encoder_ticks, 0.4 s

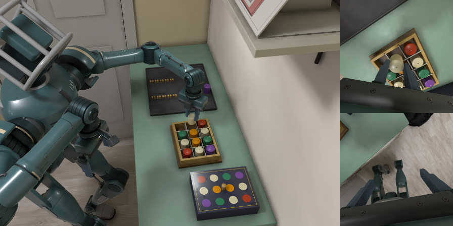R joints 126 45 -91 121 -56 97 -102, 319 -150 1093, 0 0 -100, 0 -100 0, 110. L joints 79 46 -71 88 82 -101 112, 515 267 925, 0 0 -100, 95 -31 0, 33. Torso joints 342. Base. Camera 712 -618 1865, -22 66 -71, 95 30 -1
3477,2563,1010,3424,1411,3156,883,110,2949,2574,1240,3047,2982,901,3320,33,342,0,0,2048

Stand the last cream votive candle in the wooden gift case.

3477,2563,1010,3423,1411,3156,883,110,2941,2575,1238,3048,2978,909,3318,27,342,0,0,2048
